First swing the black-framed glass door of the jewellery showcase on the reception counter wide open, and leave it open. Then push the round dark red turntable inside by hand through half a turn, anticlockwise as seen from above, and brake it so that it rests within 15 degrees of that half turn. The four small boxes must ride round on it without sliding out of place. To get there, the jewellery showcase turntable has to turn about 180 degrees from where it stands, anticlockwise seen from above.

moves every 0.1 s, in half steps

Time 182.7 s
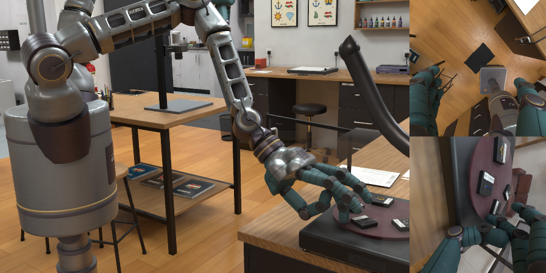C515 R583637524558567454552426459000t500542662i537604734m500534734r463604734e494494625 L519529732500600500512500401202t500620732i537383734m500383734r463383734e409420721

Rm500488497
hold
Rm500489498
Rm500490498
R490502494
R490500494m500490498
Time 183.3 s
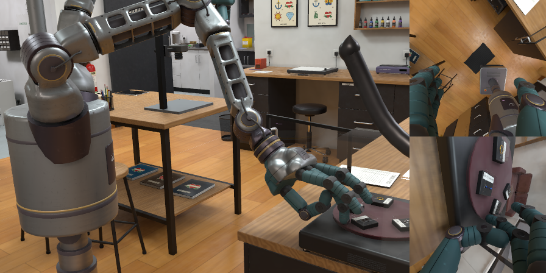C515 R583637524558567453552425459000t500542662i537604734m500534735r463604734e494494625 L519529732500600500512500401202t500620732i537383734m500383734r463383734e409420721

R490494494
R489490496
R482486504
R477484516m500496499
R467484532m500501500
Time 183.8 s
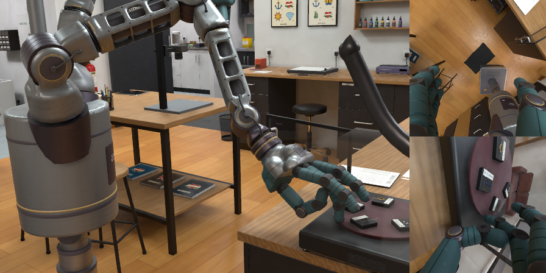C515 R580635525557567454553426458000t500541662i537604734m500530734r463604734e493490626 L519529732500600500512500401202t500620732i537383734m500383734r463383734e409420721

R455486544m500503501
R443486552
R435484559m500501500e465488566
R429480559e460484569
R427474560e455480567
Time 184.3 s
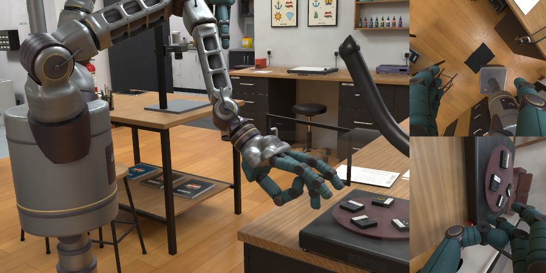C515 R566631539558567454552426458000t500542662i537604734m500534734r463604734e484485640 L519529732500600500512500401202t500620732i537383734m500383734r463383734e410420721

R428464558e449470563
R430456557e440462560
R435446554e435452554
R441440551e430446548
R449438545e430448543
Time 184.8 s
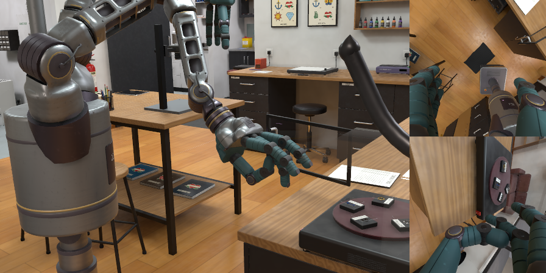C515 R548620554558567454552426458000t500542662i537604734m500534734r463604734e468474655 L519529732500600500512500401202t500620732i537383734m500383734r463383734e410420721

R456448537e435458536
R468462527e452472526
R480476514e470484517
R491486504e487496511
Re498502505
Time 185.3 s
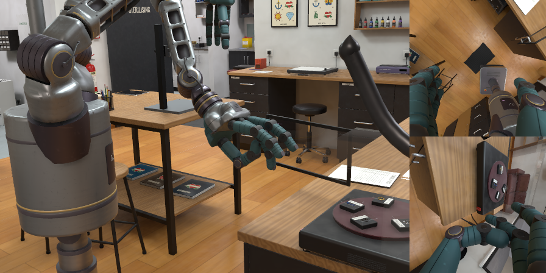C515 R541612560557568454552426458000t500542662i537604734m500534734r463604734e457466660 L519529732500600500512500401202t500620732i537383734m500383734r463383734e410420721

hold
R499498498
hold
hold
hold
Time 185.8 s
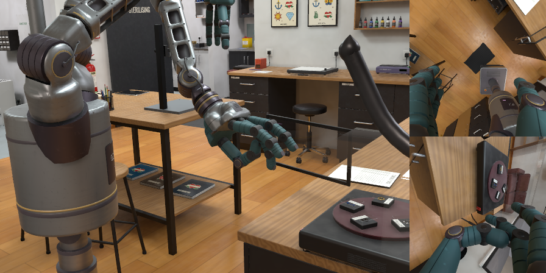C515 R541612560557568453553426458000t500542662i537604734m500534734r463604734e456466661 L519529732500600500512500401202t500620732i537383734m500383734r463383734e410420721

hold
hold
hold
hold
hold
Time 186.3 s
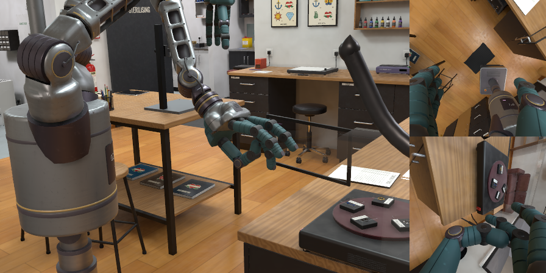C515 R541612560557568453553426458000t500542662i537604734m500534734r463604734e456466661 L519529732500600500512500401202t500620732i537383734m500383734r463383734e410420721

done
